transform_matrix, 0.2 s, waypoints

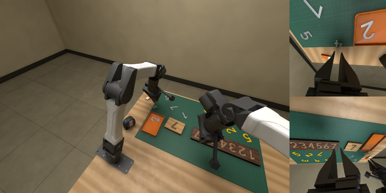R 261 -43 141, 29 16 -95, -40 91 3, 16. L 445 263 72, 18 16 -97, -95 28 -13, 18. Camera -88 41 649, 63 36 -68, 49 -87 0
right matrix: -0.869 -0.404 0.285 0.261 -0.373 0.914 0.158 -0.043 -0.325 0.031 -0.945 0.141; gripper: 0.016
left matrix: -0.257 -0.950 0.177 0.445 -0.946 0.285 0.157 0.263 -0.199 -0.127 -0.972 0.072; gripper: 0.018

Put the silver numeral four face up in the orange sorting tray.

left matrix: -0.164 -0.972 0.167 0.455 -0.966 0.193 0.173 0.257 -0.200 -0.133 -0.971 0.063
